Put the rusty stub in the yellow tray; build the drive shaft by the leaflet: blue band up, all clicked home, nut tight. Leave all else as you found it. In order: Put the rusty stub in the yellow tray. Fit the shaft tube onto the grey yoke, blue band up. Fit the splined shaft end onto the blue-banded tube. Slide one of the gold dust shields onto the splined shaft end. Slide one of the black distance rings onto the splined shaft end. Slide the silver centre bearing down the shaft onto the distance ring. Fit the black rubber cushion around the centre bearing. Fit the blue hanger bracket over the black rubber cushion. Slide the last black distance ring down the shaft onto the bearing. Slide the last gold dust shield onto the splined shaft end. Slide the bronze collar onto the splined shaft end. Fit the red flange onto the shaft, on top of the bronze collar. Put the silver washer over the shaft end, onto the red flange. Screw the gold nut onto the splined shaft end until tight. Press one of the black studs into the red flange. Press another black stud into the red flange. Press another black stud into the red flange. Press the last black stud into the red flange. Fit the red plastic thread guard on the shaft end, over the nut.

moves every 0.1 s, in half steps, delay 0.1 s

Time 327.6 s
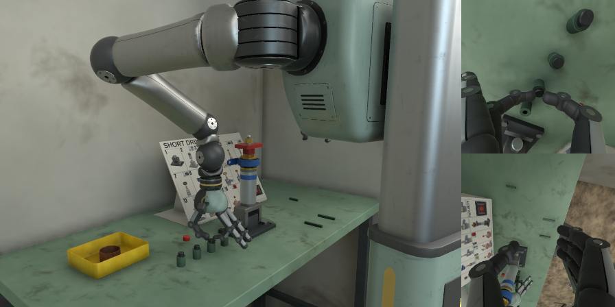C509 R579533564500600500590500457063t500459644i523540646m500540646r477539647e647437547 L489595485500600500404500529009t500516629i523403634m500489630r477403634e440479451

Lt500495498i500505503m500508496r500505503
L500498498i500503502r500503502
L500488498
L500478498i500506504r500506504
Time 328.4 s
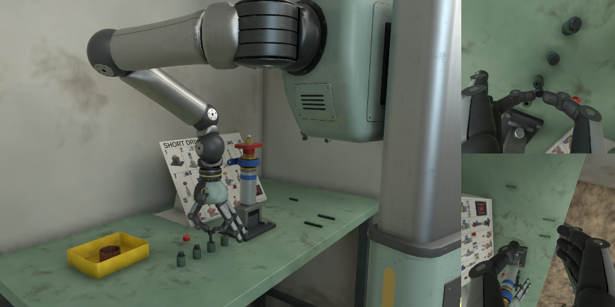C509 R579533564500600500590500457063t500459644i523540646m500540646r477539647e647437547 L489588485500600500404500529009t500515629i523415642m500489631r477415642e439475449

L515420515
L520406524e513434517
L524400528500498502500
L528396532
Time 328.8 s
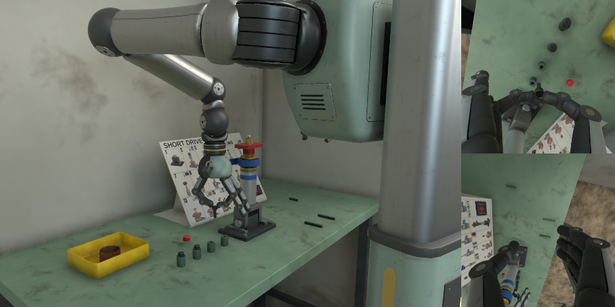C509 R579533564500600500590500457063t500459644i523540646m500540646r477539647e647437547 L493569489500600500404500529009t500515629i523415642m500489631r477415642e440464451

L528398530
L526400530e525430512
L526400530498498500500e535414511
L528398532e539414509
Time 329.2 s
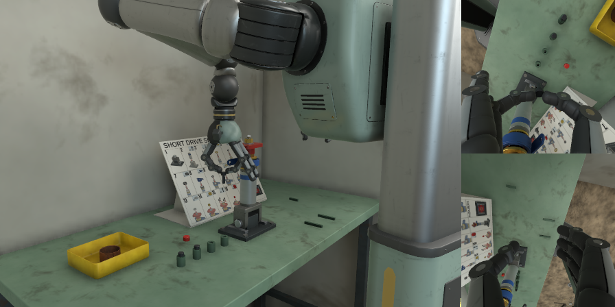C509 R579533564500600500590500457063t500459644i523540646m500540646r477539647e647437547 L499547496500600500404500528009t500515629i523415642m500489631r477415642e445449454

L530400534500498500500e538430507
L531404536e544430505
L535412541e553430510
L539426545500498500500t500496498m500506497e555446520
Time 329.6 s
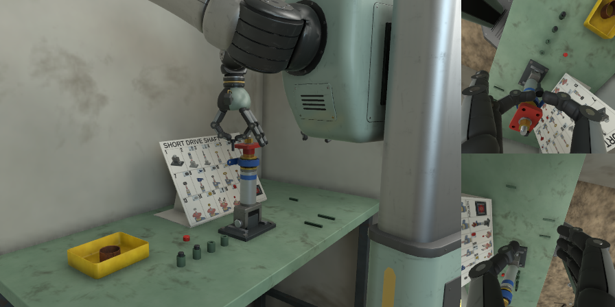C509 R579533564500600500590500457063t500459644i523540646m500540646r477539647e647437547 L506526504500600500404500526009t500515629i523415642m500489631r477415642e454432455

L541462547t500497498i500498499m500504498r500498499e548476536
L539494545t500498499i500496497r500496497
L526516530i500494496r500494496
L511524513i500494495r500494495
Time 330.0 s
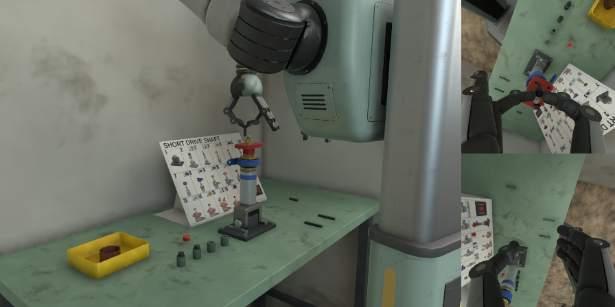C509 R579533564500600500590500457063t500459644i523540646m500540646r477539647e647437547 L515519514500600500403500526009t500516629i523413641m500489631r477413641e464424461

L502518500i500497498r500497498
hold
hold
hold
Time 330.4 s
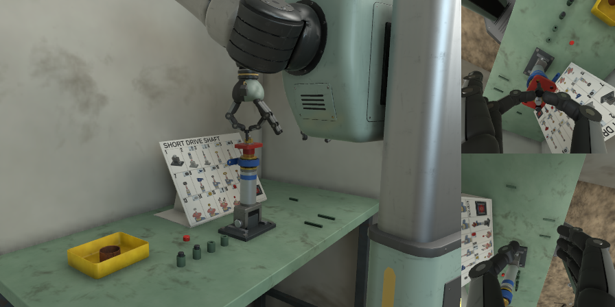C509 R579533564500600500590500457063t500459644i523540646m500540646r477539647e647437547 L515522515500600500403500526009t500516629i523409638m500489631r477409638e466427464

L502508498500500502500
L504518498500500504500
L502518496
L500512496502500502500
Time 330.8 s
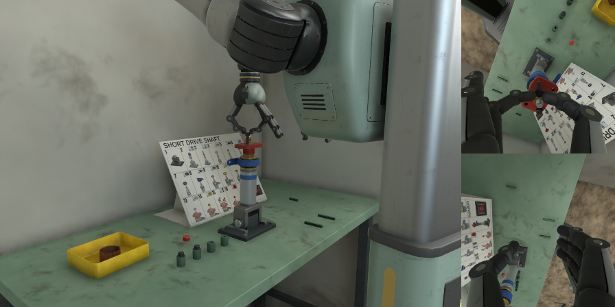C509 R579533564500600500590500457063t500459644i523540646m500540646r477539647e647437547 L516525515498600500403498526009t500516629i523409638m500489631r477409638e467427466

L498506496502500502500
hold
hold
hold
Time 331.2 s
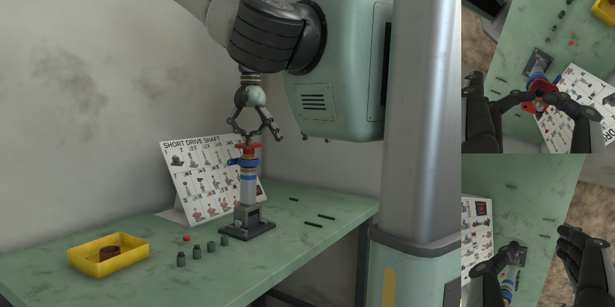C509 R579533564500600500590500457063t500459644i523540646m500540646r477539647e647437547 L516526515497600500403497526009t500516629i523409638m500489631r477409638e467428467

L500508496
L500518496
L498522496
L498522496
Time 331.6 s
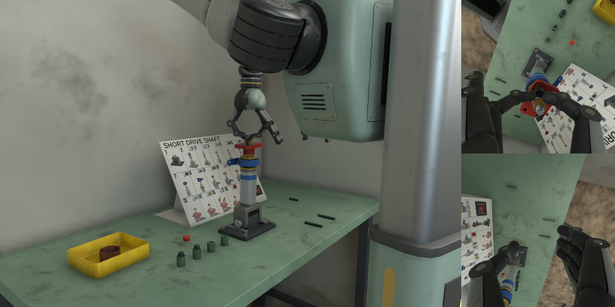C509 R579533564500600500590500457063t500459644i523540646m500540646r477539647e647437547 L516529515497600500403497526009t500516629i523409638m500489631r477409638e467429468

L500518498
L500514498
L500514496t500497498
L500516496i500501500r500501500
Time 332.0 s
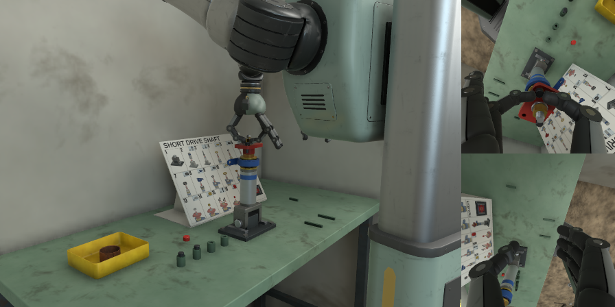C509 R579533564500600500590500457063t500459644i523540646m500540646r477539647e647437547 L516532515497600501403497525009t500516629i523409638m500489629r477409638e466431469

L500516496t500496499i500502501r500502501
Li500504502m500506498r500504502
Lt500495499i500507504m500507498r500507504
Li500507504r500507504
Li500507504r500507504
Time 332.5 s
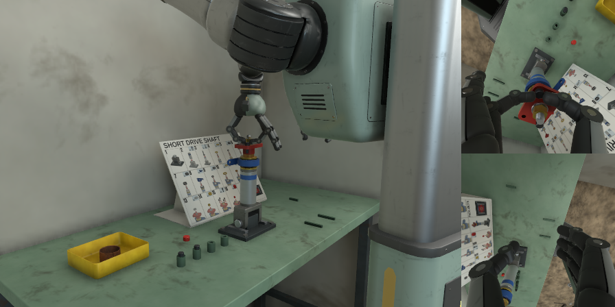C509 R579533564500600500590500457063t500459644i523540646m500540646r477539647e647437547 L516533515497600501403497525010t500516627i523413640m500489629r477413640e466432469

L500506496i500505503r500505503
L500500496
L500496496
L500492496
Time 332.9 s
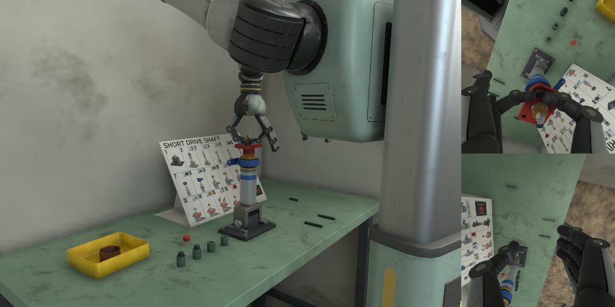C509 R579534564500600500590500457063t500459644i523540646m500540646r477539647e647437547 L516532515497600500403497525009t500516628i523420644m500489629r477420644e467432469

L500492496
Lm500507496
Lt500494497m500508496
hold
L500498496
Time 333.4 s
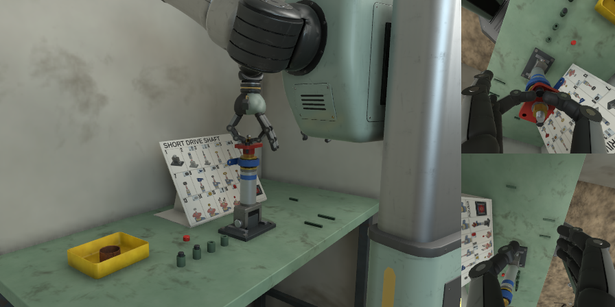C509 R579533564500600500590500457063t500459644i523540646m500540646r477539647e647437547 L516532515497600500403497526009t500516630i523420645m500490631r477420645e466432469

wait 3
Lt500495497m500507496
Lt500498499m500503499
Lt500501500m500499500
hold
Lt500501500
Lt500502500m500498500
Lt500503500m500497500
Lt500504500i500491495m500494500r500491495
Lt500502500i500487492r500487492
Li500486492r500486492
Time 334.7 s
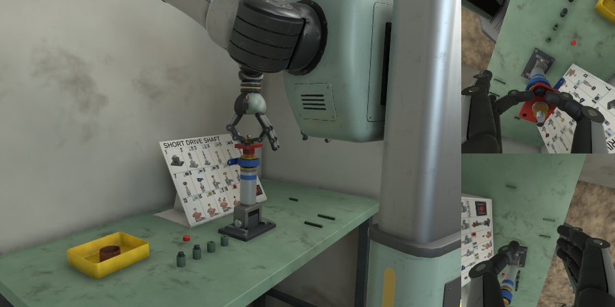C509 R579533564500600500590500457063t500459644i523540646m500540646r477539647e647437547 L516532515497600500403497526016t500519629i523417643m500485631r477417643e466432469

Lt500499500i500488491m500499500r500488491
L498486498t500502500i500489491m500497500r500489491
L498470498t500499500i500492493m500499500r500492493
L498454496t500502500i500494495m500497500r500494495
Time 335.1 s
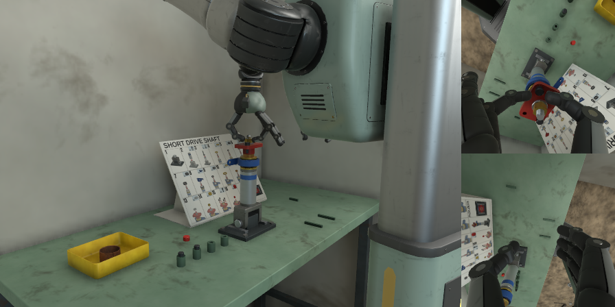C509 R579533564500600500590500457063t500459644i523540646m500540646r477539647e647437547 L516530515497600500403497526020t500520629i523402633m500482631r477402633e466431469

L498444496
L493462489500502500500i500498499r500498499
L486488479500506500500
L472522466498508500500
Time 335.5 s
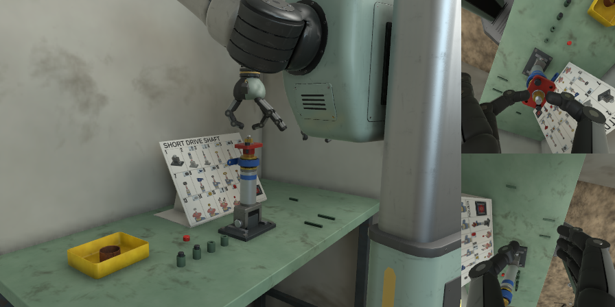C509 R579533564500600500590500457063t500459644i523540646m500540646r477539647e647437547 L515521514497600501404497527023t500521629i523397629m500480631r477397629e466426465

L463548455498510500500
L460566449500514498500e457532479
L460574445500516498500e456536477
L462576445500516498500e457542479
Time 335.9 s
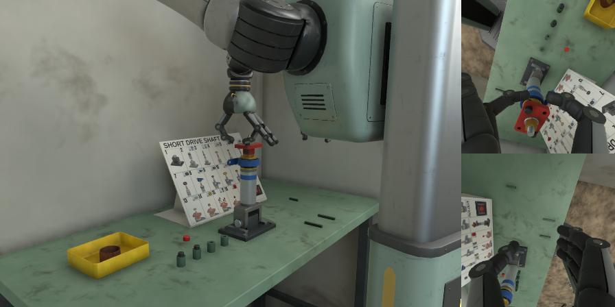C509 R579533564500600500590500457063t500459644i523540646m500540646r477539647e647437547 L507533505498600500407498535023t500521629i523397629m500480631r477397629e458431460

L462576447500516498500
L460576447500516498500
L460576447500514500500
L460576445500514500500
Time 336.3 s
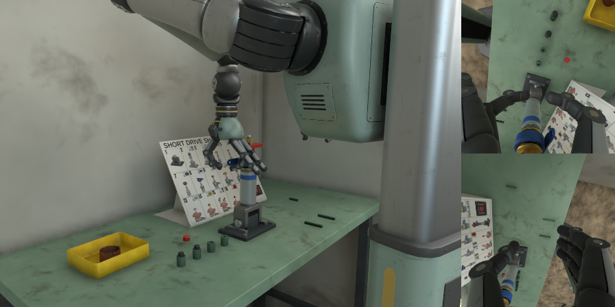C509 R579533564500600500590500457063t500459644i523540646m500540646r477539647e647437547 L497552492498600500412499548023t500521629i523397629m500480631r477397629e447443454

L460574447500516498500
L460576447500516498500e457568457
L462576449502516498500e458580449
L462572449502514500500e462586441
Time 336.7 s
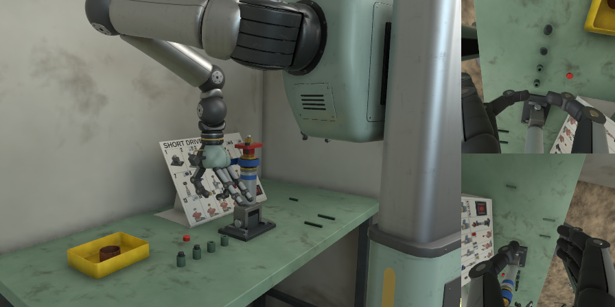C509 R579533564500600500590500457063t500459644i523540646m500540646r477539647e647437547 L488569481500600500419500558023t500521629i523397629m500480631r477397629e438458444

L465564455500512500500
L474550466500510500500e481548457
L486530479502506500500e486538467
L493516487e492528477
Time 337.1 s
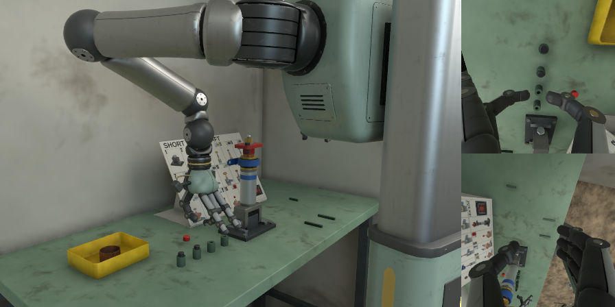C509 R579533564500600500590500457063t500459644i523540646m500540646r477539647e647437547 L482580474500600500423500564023t500521629i523397629m500480631r477397629e434468436

L496504496500502500500
L500500498
hold
hold
hold
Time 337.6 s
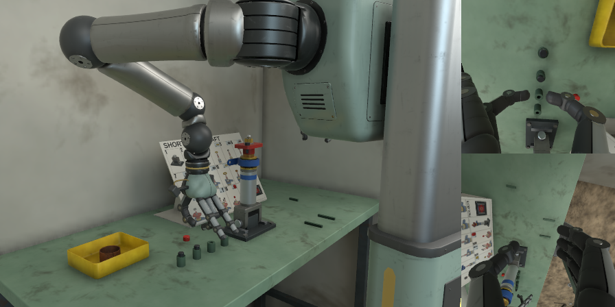C509 R579533564500600500590500457063t500459644i523540646m500540646r477539647e647437547 L481582473500600500424500565023t500521629i523397629m500480631r477397629e433472433

L498514500
L496530500
L496546500
L496552500
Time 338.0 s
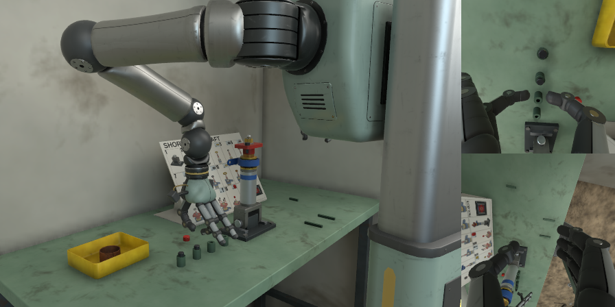C509 R579533564500600500590500457063t500459644i523540646m500540646r477539647e647437547 L481586474500600500424500565023t500521629i523397629m500480631r477397629e433474434

L498546498
L498528498
L500512498
hold
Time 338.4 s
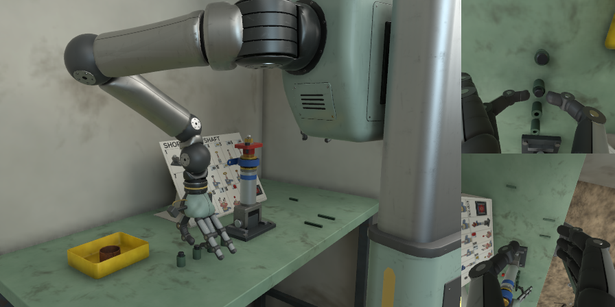C509 R579533564500600500590500457063t500459644i523540646m500540646r477539647e647437547 L480595474500600500424500565023t500521629i523397629m500480631r477397629e433480435

hold
Lt500497500m500502500
Lt500494500m500505500
L500500498m500505500
Lm500505500
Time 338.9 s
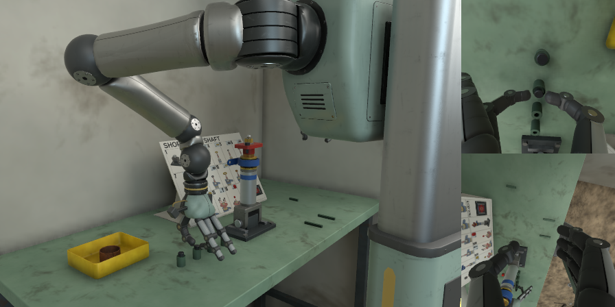C509 R579533564500600500590500457063t500459644i523540646m500540646r477539647e647437547 L480595474500600500424500565018t500518629i523397629m500482631r477397629e433480435

Lt500497500m500505500
Lt500497500m500505500
Lm500505500
Lt500501499m500502499
Lt500499498i500501501m500504497r500501501
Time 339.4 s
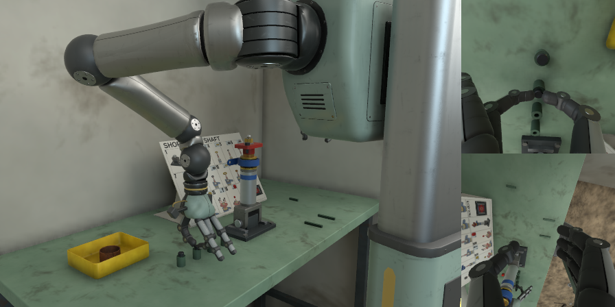C509 R579533564500600500590500457063t500459644i523540646m500540646r477539647e647437547 L480595474500600500424500565010t500515630i523397629m500487632r477397629e433480435

Lt500498497i500504504m500505496r500504504
Lt500496498i500506505m500505497r500506505
Li500506505m500505498r500506505
Li500505504r500505504
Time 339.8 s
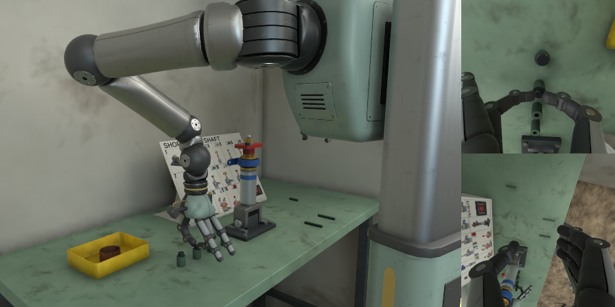C509 R579533564500600500590500457063t500459644i523540646m500540646r477539647e647437547 L480595474500600500424500565009t500515629i523402633m500488630r477402633e433480435

Li500505504r500505504
hold
L500498498
L500488498
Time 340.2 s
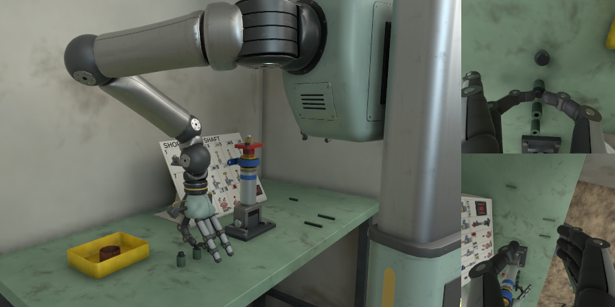C509 R579533564500600500590500457063t500459644i523540646m500540646r477539647e647437547 L480595474500600500424500565009t500515629i523407637m500488630r477407637e433480435

L500478498i500499500r500500499
L502472500t500496498i500501500m500507497r500501500
L502468500i500502501r500503502e496474502
L504456502500502500500i500503502m500508496r500507504
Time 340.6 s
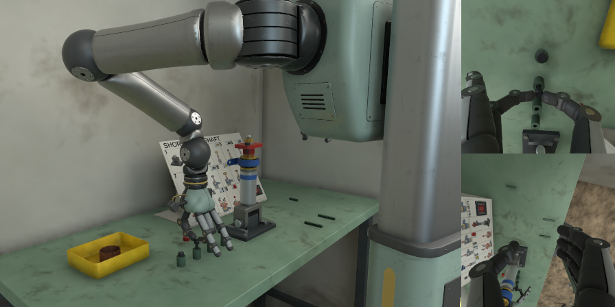C509 R579533564500600500590500457063t500459644i523540646m500540646r477539647e647437547 L480590474500600500424500565009t500515629i523408638m500488631r477408637e433478434

L507442509500504500500
L514426523500508500500t500495497i500499499r500507504
L521414536500512500500r500507504
L527408544500514500500
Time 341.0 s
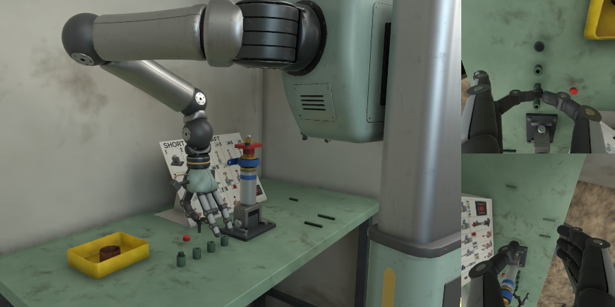C509 R579533564500600500590500457063t500459644i523540646m500540646r477539647e647437547 L483576478500600501427500568009t500515629i523414642m500489631r477415642e433470435

L529410544498512502500e523438546
L529408546498512502500e527436546
L529412546500512500500e527438536
L531412548500514498500e536422535
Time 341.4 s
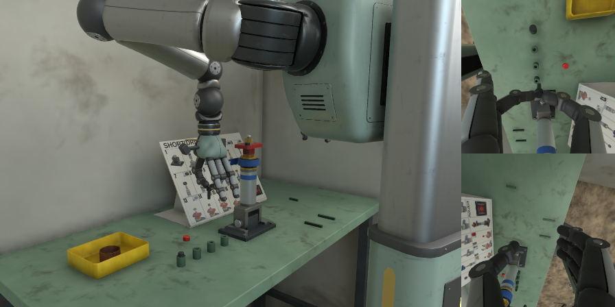C509 R579533564500600500590500457063t500459644i523540646m500540646r477539647e647437547 L489556488500600500433500575009t500515629i523416643m500489631r477420644e437457443

L529410548500514500500e542420533
L529412548500512500500e538436527
L531412548500512500500e542432523
L530414550500512500500e551426522
